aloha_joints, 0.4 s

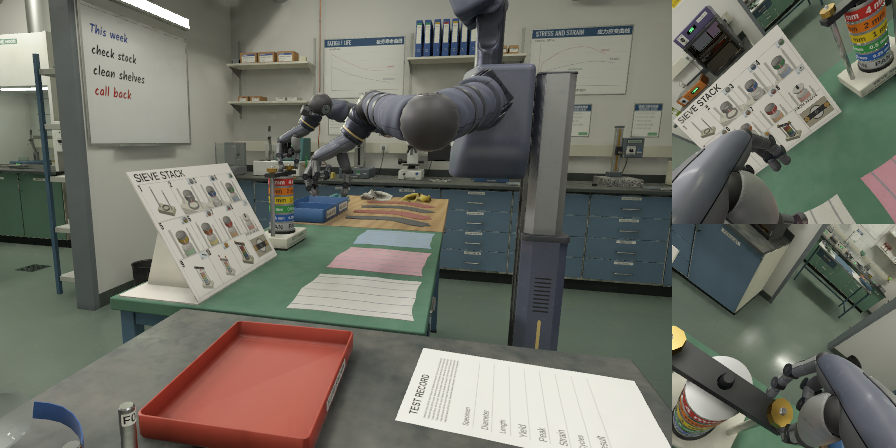R joints 83 32 -76 89 -127 79 -123, 651 -129 1071, 0 1 -100, 100 -2 0, 8, tips -4 30 124, 33 61 125, 6 45 70, -10 42 62, -22 41 56. L joints 51 73 -51 144 51 -83 65, 409 249 1033, 0 0 -100, -100 1 0, 55, tips 15 -12 124, 24 -82 126, 6 -82 125, -10 -41 66, -22 -39 59. Torso joints 742. Base. Camera 117 1311 1150, 25 -95 -18, -97 -25 1
[0.884, 1.282, -0.895, 2.507, 0.884, -1.446, 1.139, 0.57, 0.015, -0.012, 0.124, 0.024, -0.082, 0.126, 0.006, -0.082, 0.125, -0.010, -0.041, 0.066, -0.022, -0.039, 0.059, 1.450, 0.563, -1.323, 1.556, -2.209, 1.384, -2.152, 0.08, -0.004, 0.030, 0.124, 0.033, 0.061, 0.125, 0.006, 0.045, 0.070, -0.010, 0.042, 0.062, -0.022, 0.041, 0.056, 0.742, 0.000, 0.000, 0.000]

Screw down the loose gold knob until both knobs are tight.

[0.883, 1.282, -0.895, 2.506, 0.884, -1.445, 1.138, 0.58, 0.016, -0.012, 0.124, 0.024, -0.082, 0.126, 0.006, -0.082, 0.125, -0.010, -0.041, 0.066, -0.021, -0.039, 0.059, 1.451, 0.561, -1.323, 1.555, -2.209, 1.384, -2.152, 0.00, 0.008, 0.040, 0.124, 0.026, 0.052, 0.123, 0.006, 0.045, 0.070, -0.010, 0.042, 0.062, -0.021, 0.041, 0.055, 0.742, 0.000, 0.000, 0.000]
